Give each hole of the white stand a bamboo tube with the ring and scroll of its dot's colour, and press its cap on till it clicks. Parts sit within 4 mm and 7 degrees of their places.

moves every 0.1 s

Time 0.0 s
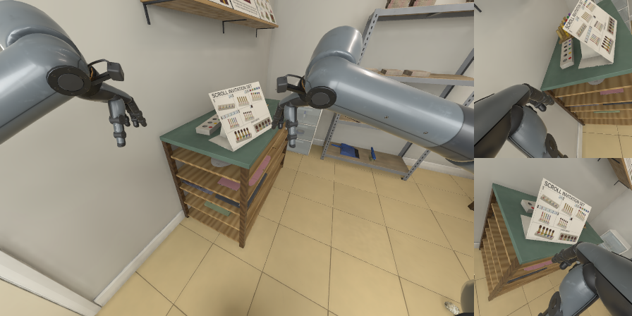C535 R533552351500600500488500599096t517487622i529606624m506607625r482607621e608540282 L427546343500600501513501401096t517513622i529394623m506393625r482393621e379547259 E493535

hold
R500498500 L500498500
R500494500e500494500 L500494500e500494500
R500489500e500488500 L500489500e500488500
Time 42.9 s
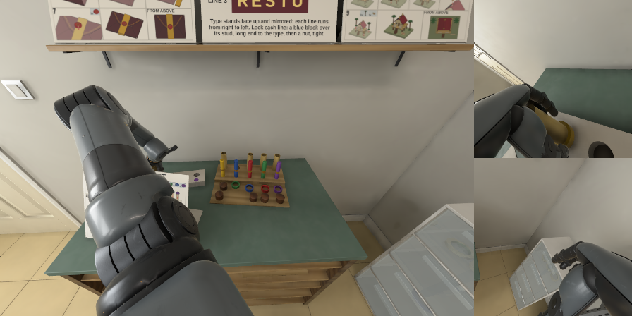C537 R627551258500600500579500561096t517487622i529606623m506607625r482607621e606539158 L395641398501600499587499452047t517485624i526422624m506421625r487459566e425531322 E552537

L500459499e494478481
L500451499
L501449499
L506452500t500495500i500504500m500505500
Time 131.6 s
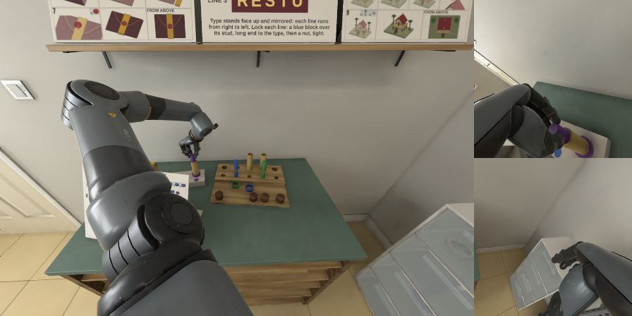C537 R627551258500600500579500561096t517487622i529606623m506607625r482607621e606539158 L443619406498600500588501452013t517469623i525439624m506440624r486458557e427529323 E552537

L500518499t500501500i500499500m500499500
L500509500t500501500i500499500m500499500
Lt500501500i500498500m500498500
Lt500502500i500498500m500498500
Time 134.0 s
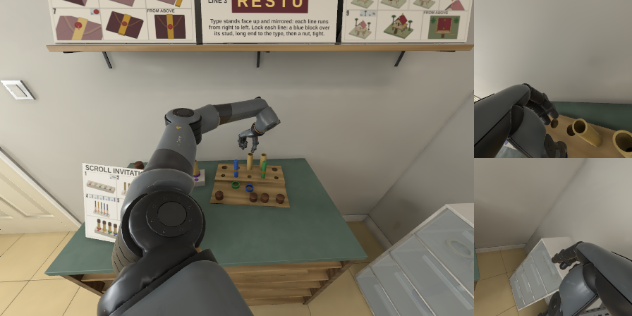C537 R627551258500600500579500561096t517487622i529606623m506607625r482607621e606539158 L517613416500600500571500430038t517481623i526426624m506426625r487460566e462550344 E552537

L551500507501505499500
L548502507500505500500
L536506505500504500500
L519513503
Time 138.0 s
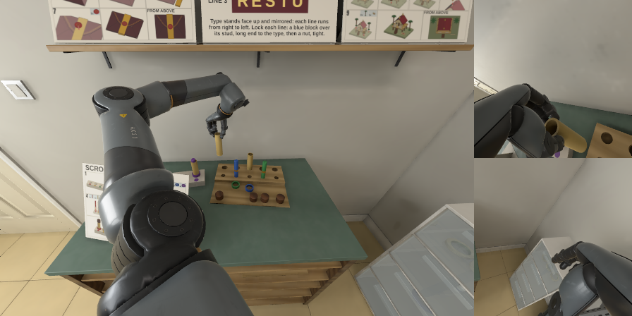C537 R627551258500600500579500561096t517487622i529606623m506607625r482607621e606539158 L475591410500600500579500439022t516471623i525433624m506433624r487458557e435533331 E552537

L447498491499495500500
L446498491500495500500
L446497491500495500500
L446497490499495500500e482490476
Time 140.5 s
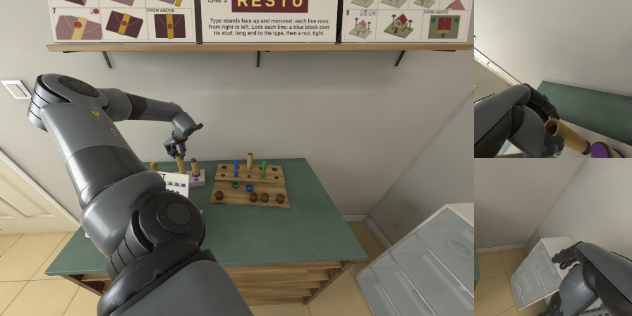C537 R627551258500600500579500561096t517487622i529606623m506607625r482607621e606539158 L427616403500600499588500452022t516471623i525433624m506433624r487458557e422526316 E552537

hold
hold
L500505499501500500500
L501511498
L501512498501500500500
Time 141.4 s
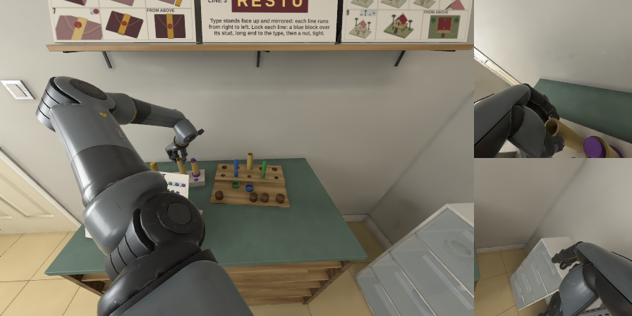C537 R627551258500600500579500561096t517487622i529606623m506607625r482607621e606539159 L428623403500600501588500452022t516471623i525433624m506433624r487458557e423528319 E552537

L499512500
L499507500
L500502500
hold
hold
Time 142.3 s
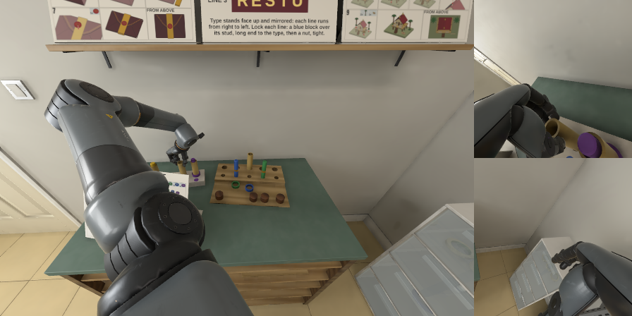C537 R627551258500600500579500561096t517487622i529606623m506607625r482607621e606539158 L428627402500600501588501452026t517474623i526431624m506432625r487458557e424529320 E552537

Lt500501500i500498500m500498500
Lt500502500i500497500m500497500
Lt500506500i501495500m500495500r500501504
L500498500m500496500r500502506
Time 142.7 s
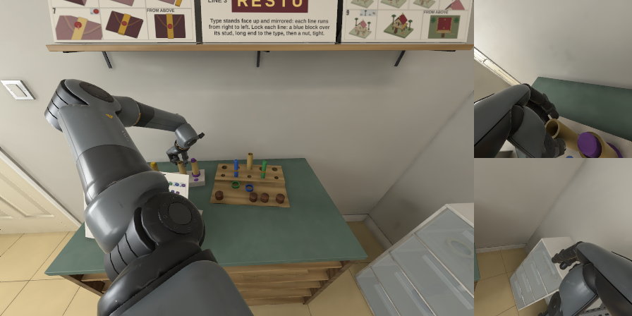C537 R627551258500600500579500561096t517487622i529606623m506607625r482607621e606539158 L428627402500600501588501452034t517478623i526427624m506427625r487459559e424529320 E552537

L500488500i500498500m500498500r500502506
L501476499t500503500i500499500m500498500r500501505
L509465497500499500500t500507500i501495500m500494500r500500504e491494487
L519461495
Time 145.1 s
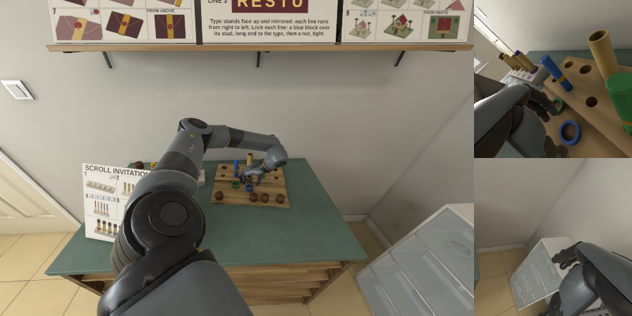C537 R627551258500600500579500561096t517487622i529606623m506607625r482607621e606539158 L517642383500600501595500468050t516486623i527420624m506420625r487460566e467557344 E552537

hold
L500500500500500500500
hold
L500501500
L499506503
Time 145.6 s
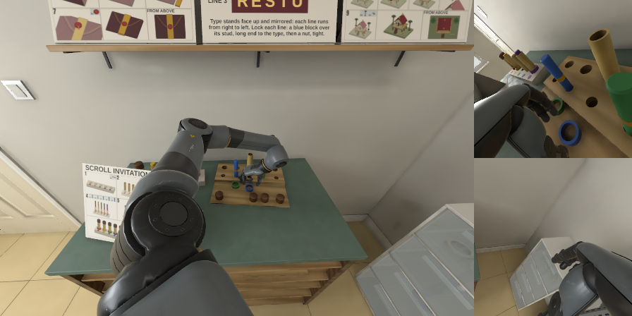C537 R627551258500600500579500561096t517487622i529606623m506607625r482607621e606539158 L517643384500600501595500468050t516486623i527420624m506420625r487460566e467557344 E552537

L498513506
L498518506
L499520504
L500517502
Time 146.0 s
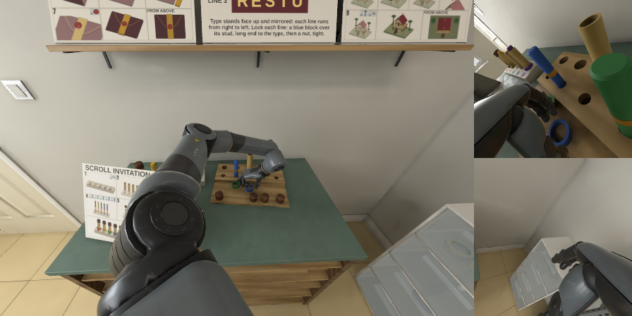C537 R627551258500600500579500561096t517487622i529606623m506607625r482607621e605539158 L516651386500600501595500468050t516486623i527420624m506420625r487460566e469561344 E552537

L499512500t500496500i500503500m500503499
L500507499t500491500i499508500m500509499
L500503500t500495500i499505500m500505500
Lt501491500i500503500m500503500r500500499
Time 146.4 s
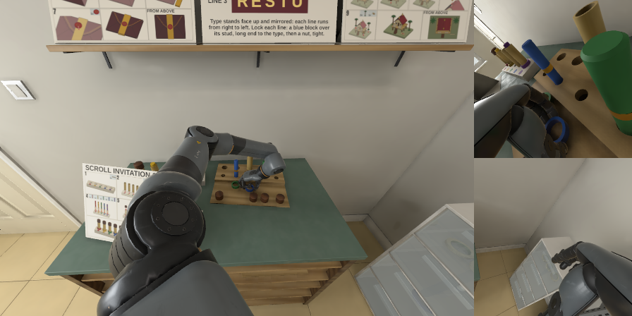C537 R627551258500600500579500561096t517487622i529606623m506607625r482607621e606539158 L516654386500600501595500468039t516481623i526426625m506426624r487460566e470563344 E552537

L500501500t502480496i499508499m500507498r500500497
Lt503468491i499514497m500514496
Lt503468489i499516496m500515494r500500497
L499499500t503468489i498519495m500518494r500500497
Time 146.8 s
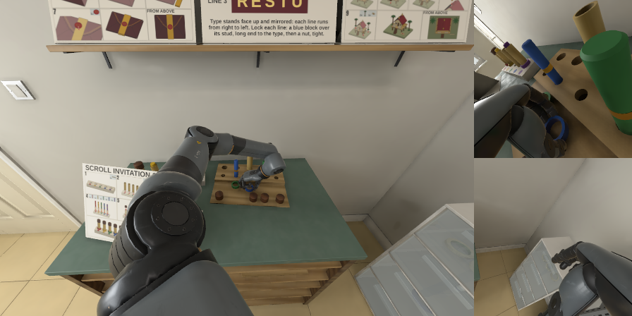C537 R627551258500600500579500561096t517487622i529606623m506607625r482607621e605539158 L516654386500600501595500468035t516477623i526426624m506426624r487460563e470563344 E552537

L498489500
L495478501t504468489r500500497
L484470504499502500500r500500497
L470469506498503501500
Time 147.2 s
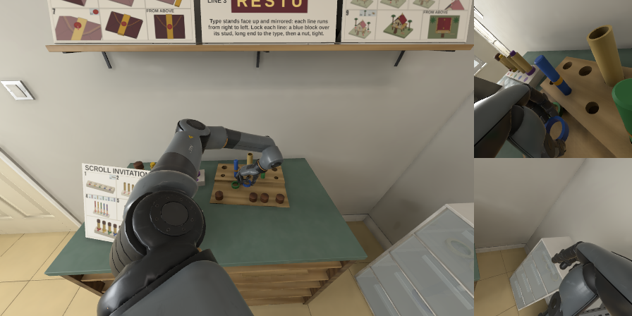C537 R627551258500600500579500561096t517487622i529606623m506607625r482607621e605539158 L511644387500600501594500466034t516477623i526426624m506427624r487460559e465558344 E552537

L460472508498503501500
L455476509497504501500t504469490i499517496m500516495r500499498
L454479510497504501500
L454479510497504501500t504470490i499516496r500499499
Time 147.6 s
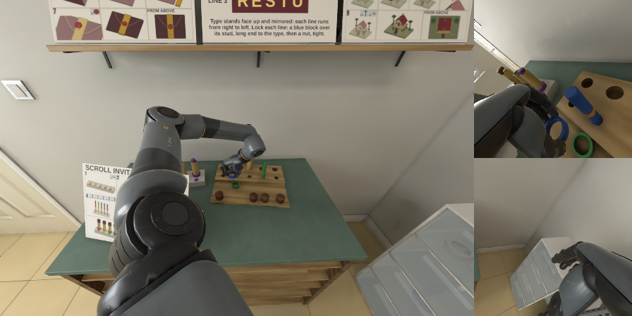C537 R627551258500600500579500561096t517487622i529606623m506607625r482607621e606539158 L491634391498600497592500461035t516477623i526426624m506427624r487459557e450548341 E552537

L454478510497503501500t504471491r500498499
L454478510497503501500t504472491m500515495
L454478509498504502500
L454478509498504502500
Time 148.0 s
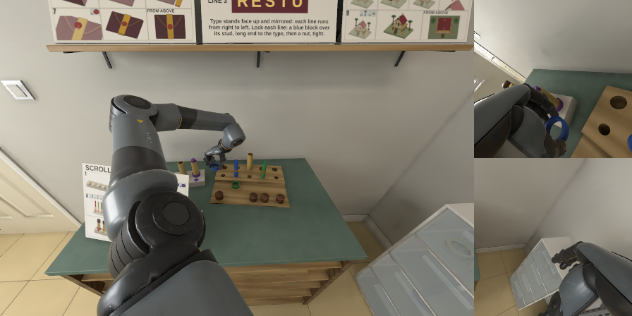C537 R627551258500600500579500561096t517487622i529606623m506607625r482607621e606539158 L471624395496600494589501455035t516478623i526426624m506427624r486457556e437539334 E552537

L454478510497504501500
L454478510497504501500
L454478510498504501500
L454478510498504501500
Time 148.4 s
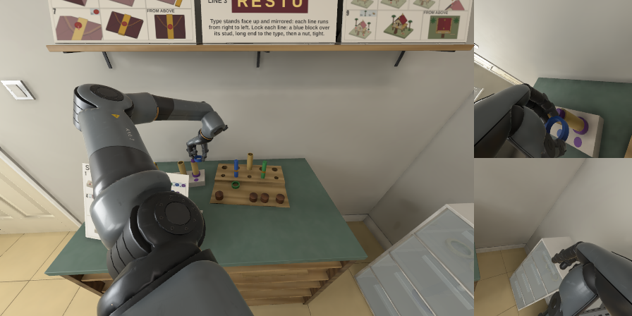C537 R627551258500600500579500561096t517487622i529606623m506607625r482607621e606539158 L450614400494599490586500450035t516478623i526426624m506427624r486457556e428532325 E552537

L454479510498504501500
L455481509498504501500
L460492508498503501500
L468506507498502501500e496502497
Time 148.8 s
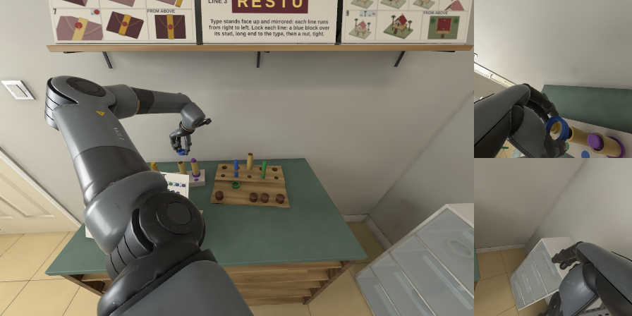C537 R627551258500600500579500561096t517487622i529606623m506607625r482607621e606539159 L432609404492599487584500445035t516478623i526426624m506427624r486457556e424527320 E552537

L482515504
L494516502500501501500
L499512500
L501505500
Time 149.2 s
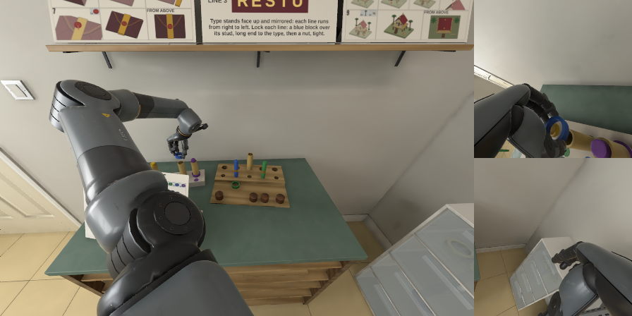C537 R627551258500600500579500561096t517487622i529606623m506607625r482607621e605539158 L429615404491599486583500444035t516478623i526426624m506427624r486457556e424529320 E552537

hold
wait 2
L500500500
hold
hold
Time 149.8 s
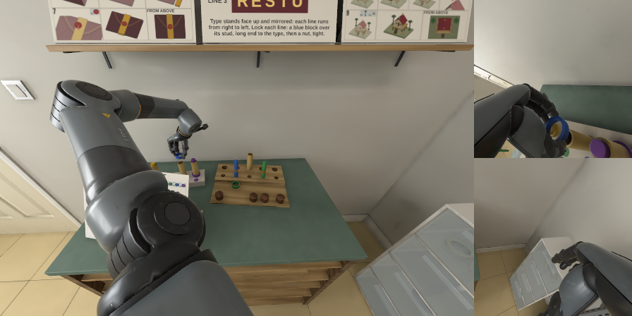C537 R627551258500600500579500561096t517487622i529606623m506607625r482607621e606539158 L429615404490599486583500444035t516478623i526426624m506427624r486457556e425529321 E552537

L501508499496500502500
L502516500492499504500
L503516503489499506500
L503512504488500508500
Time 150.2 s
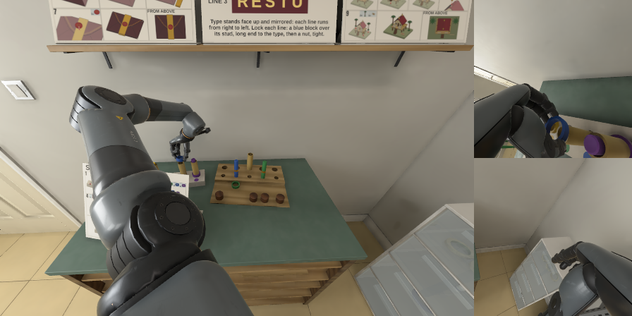C537 R627551258500600500579500561096t517487622i529606623m506607625r482607621e606539158 L429620404485596476583499445035t516478623i526426624m506427624r486457556e429533326 E552537

L503508502492500506500
L501504500
L498501497
L496501495501501499500
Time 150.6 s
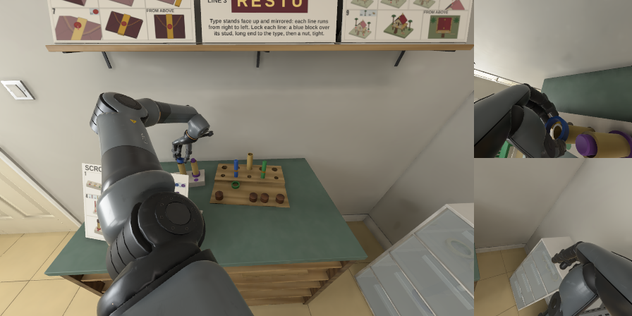C537 R627551258500600500579500561096t517487622i529606623m506607625r482607621e605539158 L429622404480593469584499445035t516478623i526426624m506427624r486457556e432537330 E552537

L495500494506501496500
L495500493512500492500
L496501494515500490500
L497502495515500490500
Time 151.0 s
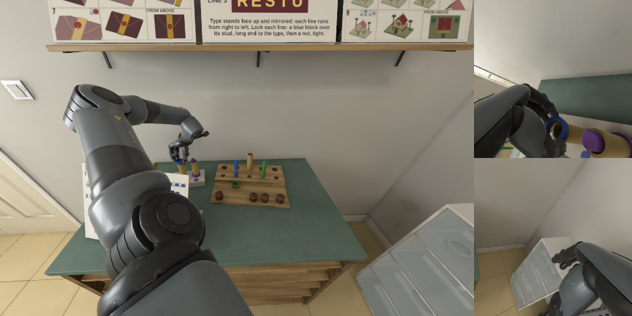C537 R627551258500600500579500561096t517487622i529606623m506607625r482607621e606539158 L428623402490598484583500444035t516478623i526426624m506427624r486457556e426531323 E552537

L499503497515500490500
L500505499513500491500
L500504499508499494500
L500501500
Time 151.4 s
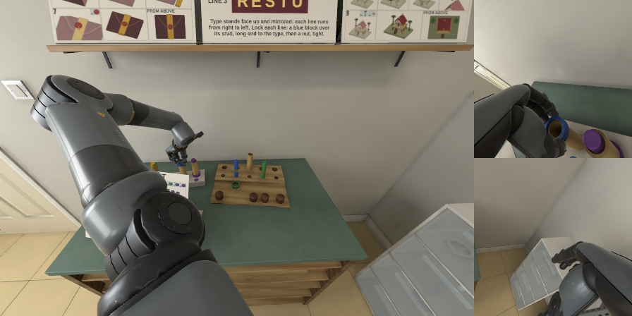C537 R627551258500600500579500561096t517487622i529606623m506607625r482607621e606539158 L428625402502600502583499444035t516478623i526426624m506427624r486457556e423527317 E552537

hold
hold
L500512500
L499524500
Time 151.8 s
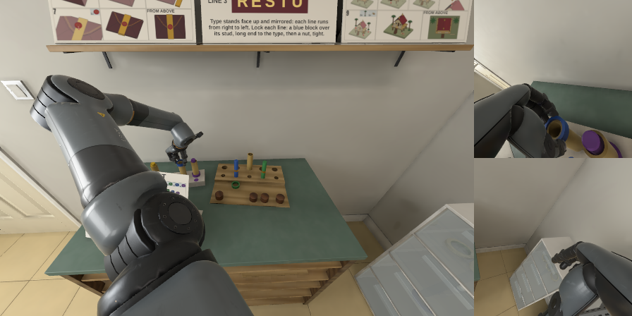C537 R627551258500600500579500561096t517487622i529606623m506607625r482607621e606539159 L428627402503600502583499445035t516478623i526426624m506427624r486457556e423527318 E552537

L499532500
L500534500t503478494i499512498m500511497
L500530500t501492498i500504499m500504499
L500521500t500501500i500499500m500499500
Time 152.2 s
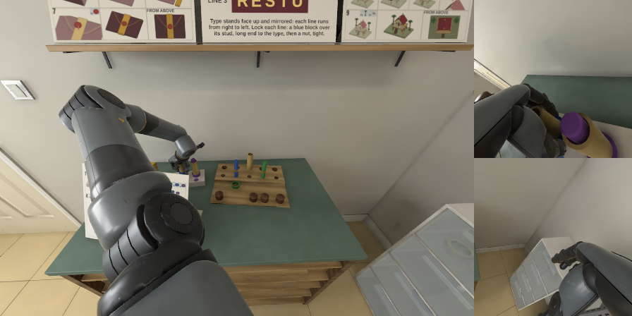C537 R627551258500600500579500561096t517487622i529606623m506607625r482607621e606539158 L428641402503600502583499445035t517478623i526426624m506427624r486457556e426533324 E552537

L500510500t500501500i500499500m500499500
Lt500501500i500498500m500498500
L500500499t500501500i500498500m500498500
L500500499t500506500i500495500m500495500r500501502
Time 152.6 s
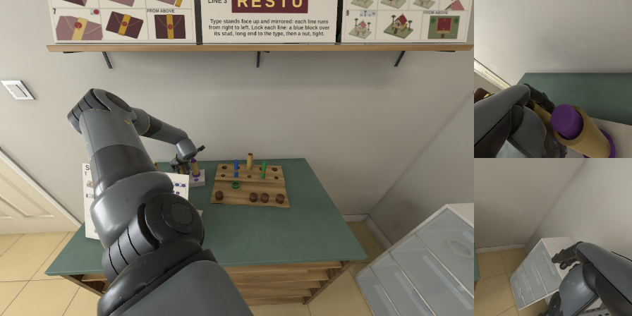C537 R627551258500600500579500561096t517487622i529606623m506607625r482607621e606539158 L428644402503600502583499445040t516481623i526424624m506424624r486457556e427534326 E552537

Li500495500m500495500r500501505
Lt500504500i500497500m500497500r500501505
L500498500i500501500m500501500r500501505
L500489500r500501505
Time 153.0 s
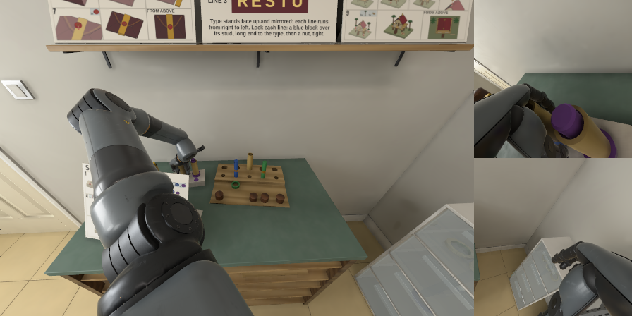C537 R627551258500600500579500561096t517487622i529606623m506607625r482607621e606539158 L428643402503600502583499445049t516486623i527420624m506420624r487458562e427534325 E552537

L500477500r500501505
L500464500
L501456499e488484480
L501451500e487486478
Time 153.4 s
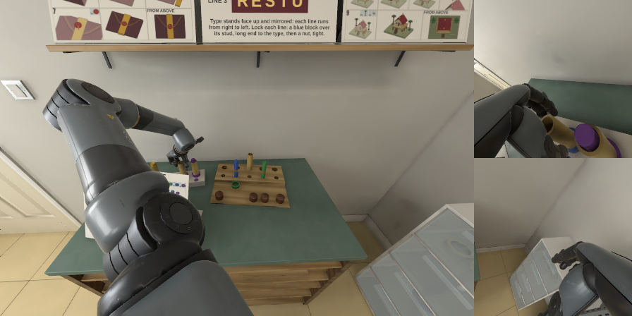C537 R627551258500600500579500561096t517487622i529606623m506607625r482607621e606539158 L428629402502600503583499445048t516486623i526421624m506422624r487459566e423528319 E552537

L502451500t501497500i500503500m500502500
L511456500t501495500i500505500m500505500
L522464500
L536481501499499500500t500496500i500504500m500505500
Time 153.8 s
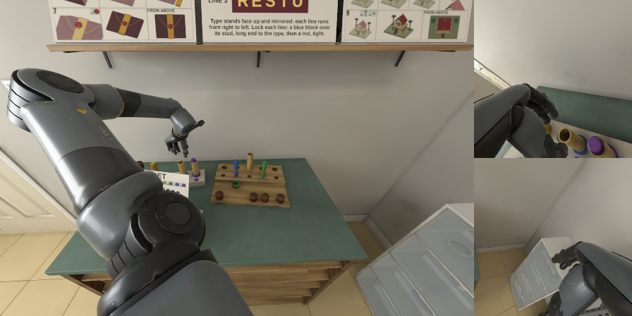C537 R627551258500600500579500561096t517487622i529606623m506607625r482607621e606539159 L433609402502600503583499445040t517482623i526425624m506425624r487459566e420523312 E552537

L546496502499498500500t500496500i500504500m500505500
L551503502i500504500
L551503501500498501500t500496500
L551502501500498501500m500501500
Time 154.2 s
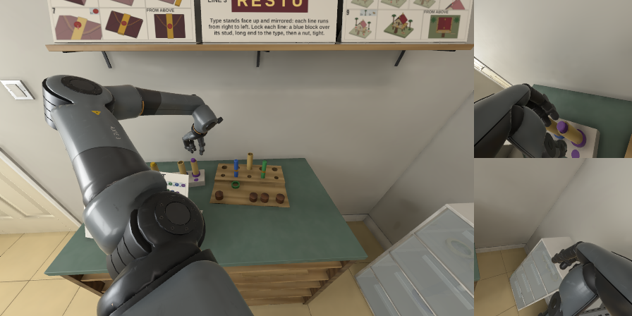C537 R627551258500600500579500561096t517487622i529606623m506607625r482607621e605539158 L454608402502600502585500447032t517478623i526430624m506430624r487459566e425527320 E552537

L551502501500498500500t500490498i500504499m500505499r500500498
L550503500t500499500i500501500m500501500r500501500
L550503501499499500500t500494499i500503500m500503499r500500499
L551502501499498501500t500504501i500498501m500497501r500500501
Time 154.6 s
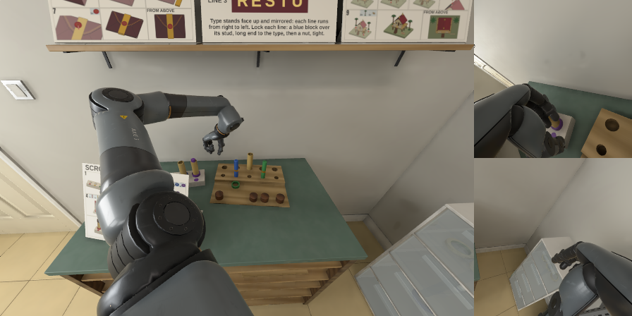C537 R627551258500600500579500561096t517487622i529606623m506607625r482607621e606539159 L476609403502600501586499449024t517473623i525432624m506433624r487460566e434535331 E552537

L550502501500498501500
L547505500e531514518
L540508500500499500500
L525511500
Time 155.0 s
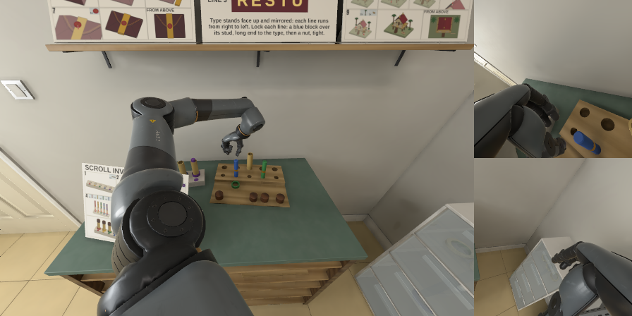C537 R627551258500600500579500561096t517487622i529606623m506607625r482607621e605539158 L496611403501600501587500451029t517476624i526430625m506430625r487460566e447542339 E552537

L509514500
L501509500
L499503500
hold
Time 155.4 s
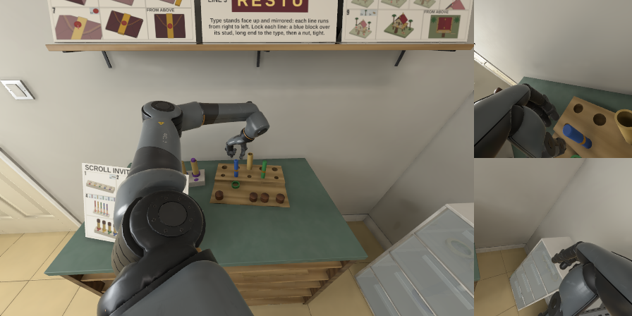C537 R627551258500600500579500561096t517487622i529606623m506607625r482607621e606539158 L499615403501600501588500452029t517476624i526430625m506430625r487460566e450544340 E552537

hold
L500509505
L499519510
L499523508
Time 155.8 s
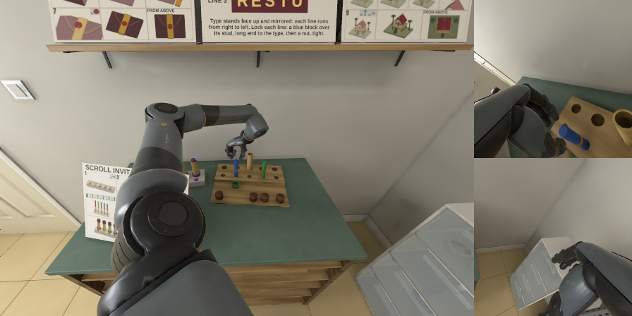C537 R627551258500600500579500561096t517487622i529606623m506607625r482607621e605539159 L499619405501600501587500452029t517476624i526430625m506430625r487460566e452546341 E552537

L499520503t500497500i500504500m500503500
L500512500t500494500i499506500m500509500
L500504499i499506500m500506500
Lt500496500i499506500m500506500
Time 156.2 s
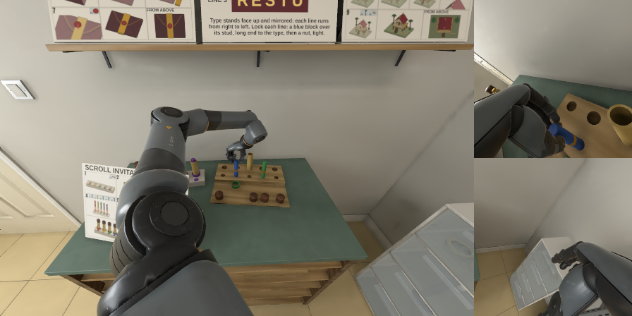C537 R627551258500600500579500561096t517487622i529606623m506607625r482607621e606539158 L499625406501600501587500452019t517471624i525435625m506437625r487460566e453548342 E552537

Lt500496500i499506500m500504500
Lt500495499i500504499m500503499
Lt502482494i499508497m500508496r500500498
Lt503471488i499513494m500513493r500500497
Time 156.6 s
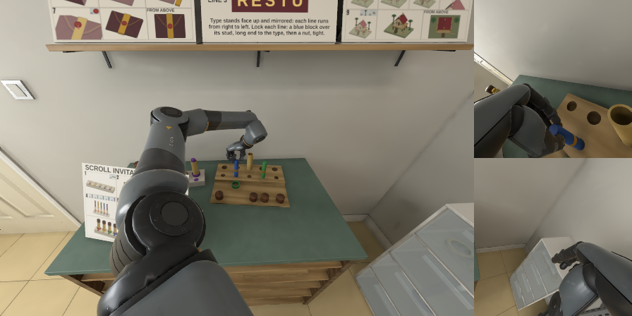C537 R627551258500600500579500561096t517487622i529606623m506607625r482607621e606539158 L499625406501600501587500452015t517470624i525438625m506439625r487460566e453548342 E552537

L500500500t503474490i499512495m500512494
L500498500i499514495m500513494r500500497
L500488500r500500497
L500475500t502476491
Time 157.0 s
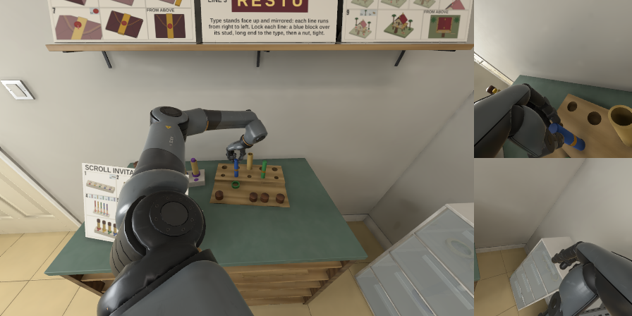C537 R627551258500600500579500561096t517487622i529606623m506607625r482607621e606539158 L499623406501600501588500452013t517468623i525438624m506439624r487459562e453547341 E552537

L500462500t502477491r500500497
L498453499t502478492i499513496m500512495
L493449499t502479492r500499497
L485451499t502479493i499512496m500511495
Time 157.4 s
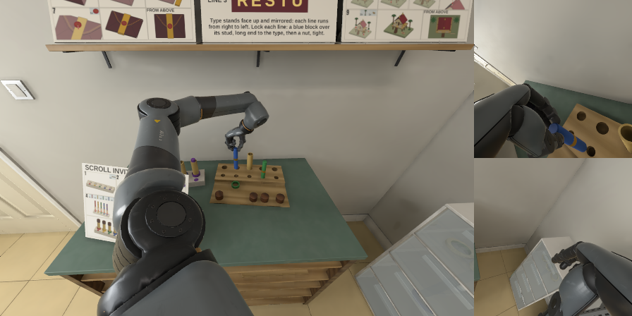C537 R627551258500600500579500561096t517487622i529606623m506607625r482607621e605539159 L497604406501600501587500451013t517468623i525438625m506439625r487459559e448541339 E552537

L473458499t502480493r500499498
L462467498t502481493i499511496r500499499
L454478497t502482494m500510496r500499499
L449487497r500499499
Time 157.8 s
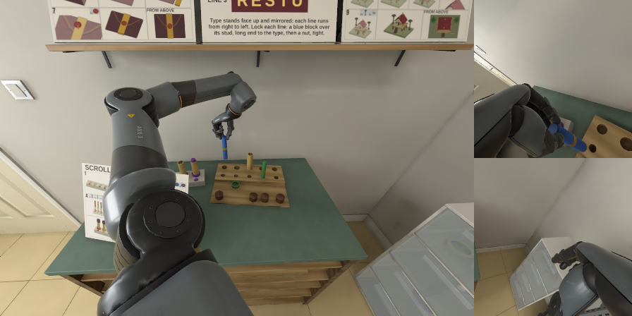C537 R627551258500600500579500561096t517487622i529606623m506607625r482607621e606539158 L482589405501600501587500452013t517468623i525439625m506439625r487458557e437534332 E552537

L448493498499499500500
L448495498
L447496497
L447497497
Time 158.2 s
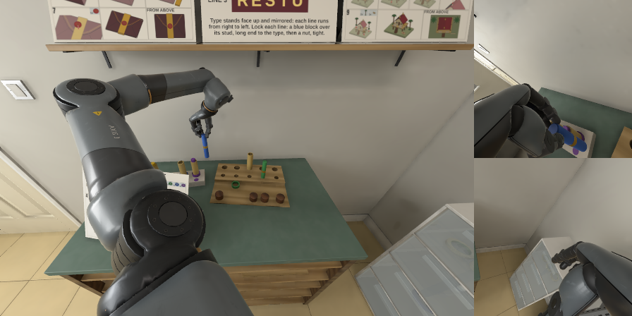C537 R627551258500600500579500561096t517487622i529606623m506607625r482607621e606539158 L458587404501600501588500452013t517469623i525439625m506439625r486457556e426527321 E552537

L447496497e481491475
L447496497
L451498498
L456502498
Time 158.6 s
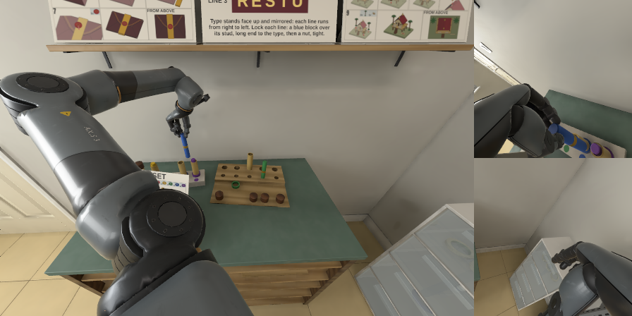C537 R627551258500600500579500561096t517487622i529606623m506607625r482607621e606539159 L436586403501600501588500452013t517469623i525439625m506439625r486457556e419524311 E552537

L472508498
L488513499
L497511500
L500506500
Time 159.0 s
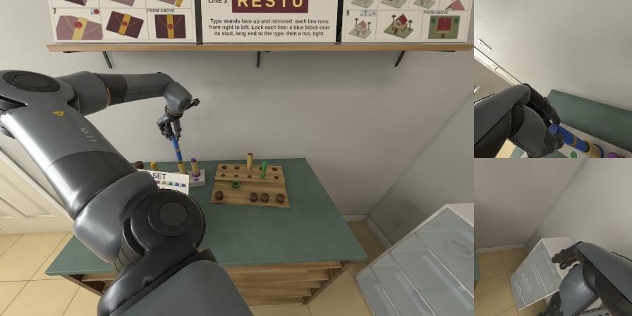C537 R627551258500600500579500561096t517487622i529606623m506607625r482607621e606539158 L428590403501600500588500452013t517469623i525439625m506439625r486457556e417523308 E552537

L501502500
hold
hold
L500500500
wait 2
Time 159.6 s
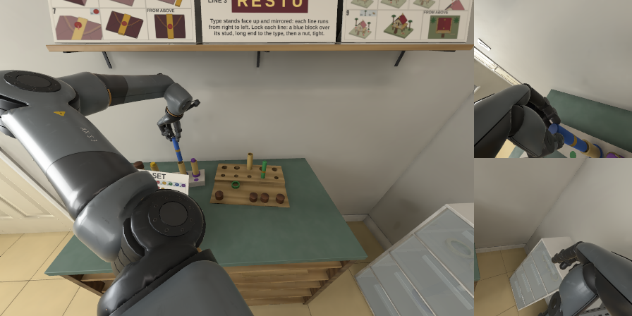C537 R627551258500600500579500561096t517487622i529606623m506607625r482607621e606539158 L428591403501600501588500452013t517469623i525439625m506439625r486457556e417523308 E552537

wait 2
L500501500
hold
L500500500
hold
L500502499
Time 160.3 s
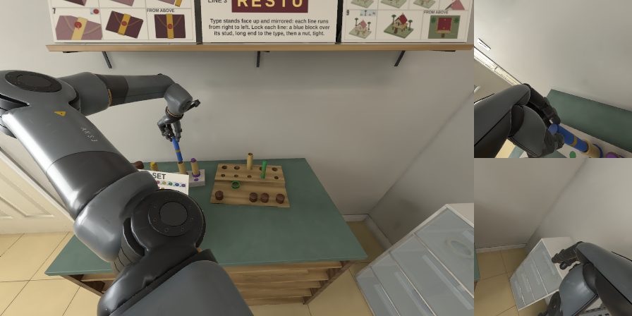C537 R627551258500600500579500561096t517487622i529606623m506607625r482607621e606539158 L428591403501600501588500452013t517469623i525439625m506439625r486457556e417523308 E552537

L499506499
L498508499
L499509500
L500509500
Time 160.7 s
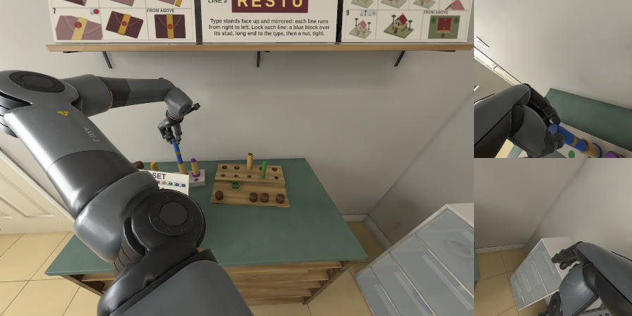C537 R627551258500600500579500561096t517487622i529606623m506607625r482607621e606539158 L428595403501600500588500452013t517469623i525439625m506439625r486457556e418523309 E552537

L500509500
L500507500500501501500
L500504500
hold
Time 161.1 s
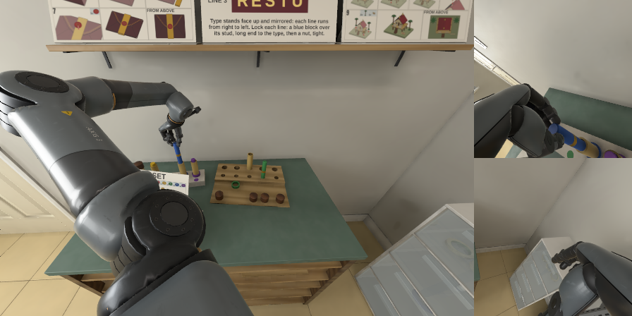C537 R627551258500600500579500561096t517487622i529606623m506607625r482607621e606539158 L428597403500600500587500451013t517469623i525439625m506439625r486457556e418524310 E552537

hold
hold
L499510500
L499521500
L500529500
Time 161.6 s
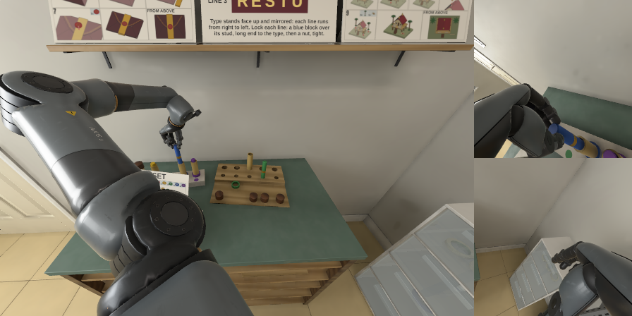C537 R627551258500600500579500561096t517487622i529606623m506607625r482607621e606539159 L427602403500600501587500451013t517469623i525439625m506439625r486457556e419524311 E552537

L500534500e503508510
L500535500
L500533500t501485496i499508498m500508497
L499526499t500495499i500503499m500503499
